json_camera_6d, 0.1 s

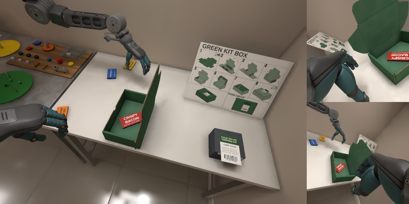R -262 75 384, 7 52 85, 80 -54 27, 30, tips 15 24 125, 21 69 125, 4 70 125, -12 70 121. L -87 -166 775, -7 71 70, -91 -32 25, 85, tips 15 3 125, 21 -96 125, 4 -97 125, -13 -97 122. Base. Camera 1455, 7 -61 -79
{"right": {"position": [-0.262, 0.075, 0.384], "rotation": [-0.599, -0.657, 0.458, 0.797, -0.542, 0.267], "gripper": 0.030, "thumb": [0.015, 0.024, 0.125], "index": [0.021, 0.069, 0.125], "middle": [0.004, 0.070, 0.125], "ring": [-0.012, 0.070, 0.121]}, "left": {"position": [-0.087, -0.166, 0.775], "rotation": [-0.402, 0.619, -0.675, -0.913, -0.325, 0.246], "gripper": 0.085, "thumb": [0.015, 0.003, 0.125], "index": [0.021, -0.096, 0.125], "middle": [0.004, -0.097, 0.125], "ring": [-0.013, -0.097, 0.122]}, "base": [0.000, 0.000, 0.000]}

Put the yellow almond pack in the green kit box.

{"right": {"position": [-0.262, 0.075, 0.384], "rotation": [-0.599, -0.656, 0.459, 0.797, -0.541, 0.267], "gripper": 0.029, "thumb": [0.015, 0.024, 0.125], "index": [0.021, 0.069, 0.126], "middle": [0.004, 0.069, 0.125], "ring": [-0.012, 0.070, 0.121]}, "left": {"position": [-0.106, -0.237, 0.831], "rotation": [-0.232, 0.704, -0.671, -0.971, -0.210, 0.115], "gripper": 0.085, "thumb": [0.015, 0.003, 0.125], "index": [0.021, -0.097, 0.125], "middle": [0.004, -0.097, 0.125], "ring": [-0.013, -0.097, 0.122]}, "base": [0.000, 0.000, 0.000]}
